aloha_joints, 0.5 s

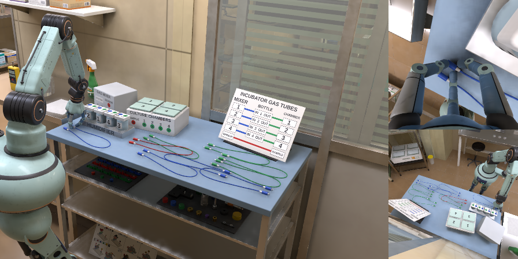R joints -34 37 114 32 21 87, 357 317 19, -4 26 -97, 12 -96 -26, 20, tips 0 -18 146, 15 9 146, -15 9 146. Torso joints 314. Base. Camera -603 -1427 897, 67 62 -42, 69 -72 5
[-0.587, 0.646, 1.993, 0.552, 0.370, 1.521, 0.14, 0.000, -0.018, 0.146, 0.015, 0.009, 0.146, -0.015, 0.009, 0.146, 0.314, 0.000, 0.000, 0.000]

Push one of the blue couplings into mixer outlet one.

[-0.597, 0.656, 1.984, 0.542, 0.367, 1.539, 0.14, 0.000, -0.017, 0.147, 0.014, 0.008, 0.146, -0.014, 0.008, 0.146, 0.313, 0.000, 0.000, 0.000]
